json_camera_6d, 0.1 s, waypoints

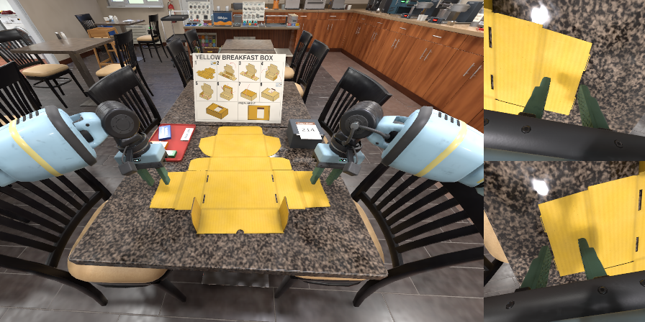R 243 58 531, -11 72 69, -99 -6 -9, 40. L -252 59 529, 11 73 68, -99 9 7, 40. Base. Head 0 44. Camera 1222, 0 -72 -69
{"right": {"position": [0.243, 0.058, 0.531], "rotation": [0.019, 0.690, -0.723, -0.994, -0.064, -0.087], "gripper": 0.040}, "left": {"position": [-0.252, 0.059, 0.529], "rotation": [0.011, 0.681, -0.732, -0.994, 0.087, 0.066], "gripper": 0.040}, "base": [0.000, 0.000, 0.000], "head": [0.000, 0.767]}

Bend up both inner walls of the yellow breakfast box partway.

{"right": {"position": [0.253, 0.071, 0.555], "rotation": [0.019, 0.699, -0.715, -0.993, -0.071, -0.097], "gripper": 0.040}, "left": {"position": [-0.263, 0.073, 0.554], "rotation": [0.009, 0.689, -0.725, -0.993, 0.093, 0.076], "gripper": 0.040}, "base": [0.000, 0.000, 0.000], "head": [-0.001, 0.768]}
